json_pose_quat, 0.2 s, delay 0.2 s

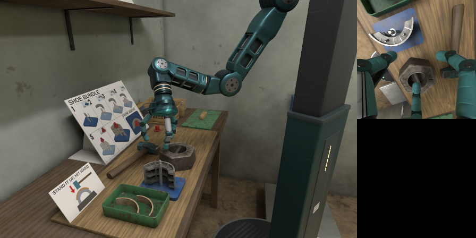R 202 440 157, 3 11 -99, 96 -27 0, 85, tips 0 -50 152, 44 25 153, -45 26 153. Base. Camera -413 839 501, 74 -57 -35, -62 -79 -2
{"arm": {"position": [0.202, 0.440, 0.157], "rotation": [0.034, -0.796, -0.603, -0.045], "gripper": 0.085, "thumb": [0.000, -0.050, 0.152], "index": [0.044, 0.025, 0.153], "middle": [-0.045, 0.026, 0.153]}, "base": [0.000, 0.000, 0.000]}

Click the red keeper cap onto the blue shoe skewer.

{"arm": {"position": [0.263, 0.403, 0.154], "rotation": [0.064, -0.874, -0.474, -0.088], "thumb": [0.000, -0.051, 0.153], "middle": [-0.046, 0.027, 0.153]}}
